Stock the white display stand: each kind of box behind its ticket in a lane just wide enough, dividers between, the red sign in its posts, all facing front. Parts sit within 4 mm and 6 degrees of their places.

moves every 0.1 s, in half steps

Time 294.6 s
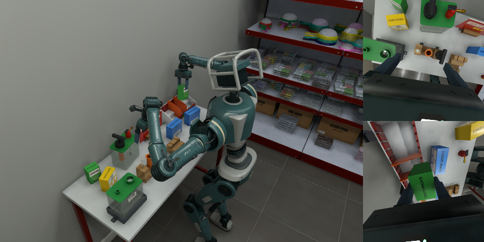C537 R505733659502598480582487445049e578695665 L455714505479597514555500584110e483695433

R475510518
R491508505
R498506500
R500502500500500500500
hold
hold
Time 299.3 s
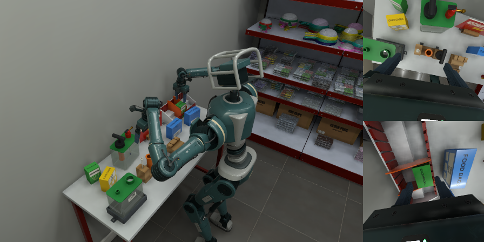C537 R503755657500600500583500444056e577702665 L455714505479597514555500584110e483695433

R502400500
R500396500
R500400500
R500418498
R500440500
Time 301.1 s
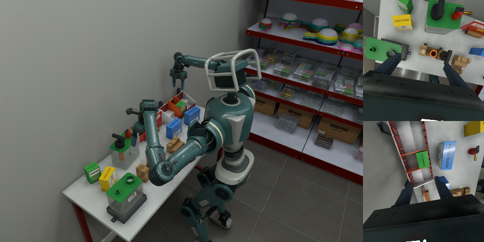C537 R496728650500600500583500445056e568691659 L451714498479597513553500585110e481695426

B503525509
B503527510
B503529510
B503532511
B504534512
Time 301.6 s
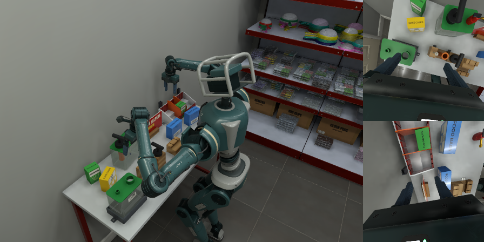C537 R483728636500600500585500448056e554691647 L443714482479597513550500587110e475695411

B504536513
B505537513
B505539513
B505540514
B504540515
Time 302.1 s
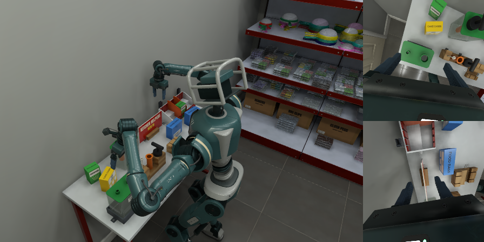C537 R465728616500600500588500452056e536691630 L433714460478597512546500589110e469695391

B504540515
B504541514
B505541514
B505540514
B505538514
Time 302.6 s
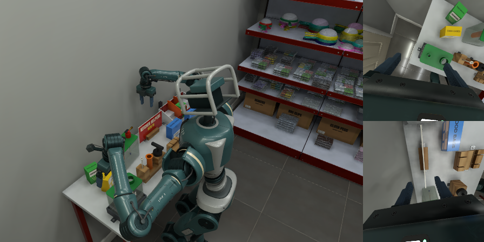C537 R447728593500600500590500457056e517691612 L423714436478597511541500591110e463695369

B504537513
B504536512
B504535512
B504532512
B503530511
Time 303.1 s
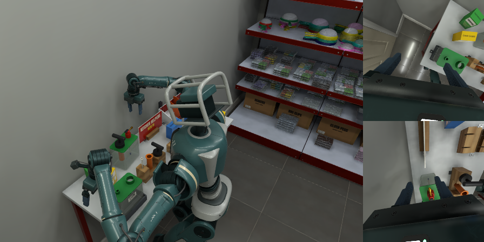C537 R433728573500600500592500461056e502691595 L416714415477597510537500593110e459695350

B503527509
B503525508
B503522508
B502519507
B502515506
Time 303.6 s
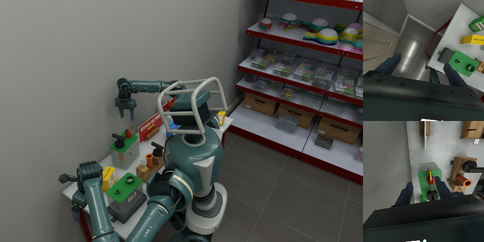C537 R423728559500600500593500464056e492691583 L412714400477597509534500594110e456695337

B501512504
B501508503
B501505502
hold
hold
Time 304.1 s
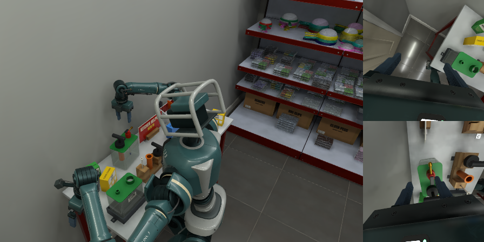C537 R421728554500600500594500465056e489691579 L411714396477597509533500594110e456695332

hold
hold
hold
R494484473500498500520
R488470441500496500500
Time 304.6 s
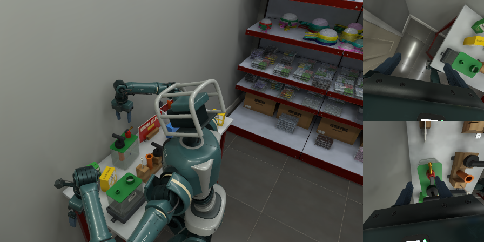C537 R420727553500600500594500465058e488690578 L411714396477597508533500594110e456695333

R478470403500494500500e455462464
R471484380500494500500e443462452
R471506369500492500500
R471530369498492500500
R474556378498492500500
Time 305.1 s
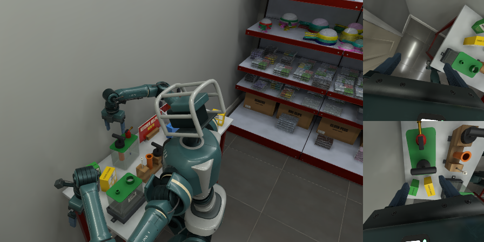C537 R413726523500600500596500471076e473685566 L411714396477597508533500594110e456695333

R474572386500492500500
R477588395500494500500
R478596403498494500500
R482604416
R485604431500496502500
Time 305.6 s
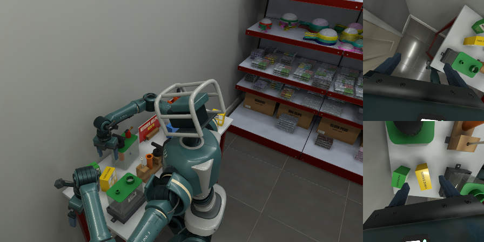C537 R407748496501600500597499477076e459695550 L411714396477597508533500594110e456695333

R491586456500496502500
R495562479
R497536493
R498518498
hold
